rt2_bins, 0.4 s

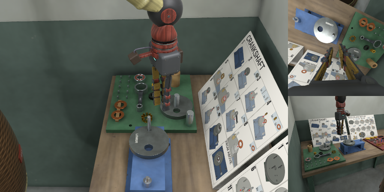R 647 -104 177, -2 -1 -100, -6 100 -1, 22. Camera 417 -713 743, 21 74 -64, 95 -31 -4

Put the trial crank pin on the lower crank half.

0 188 145 93 129 129 124 185
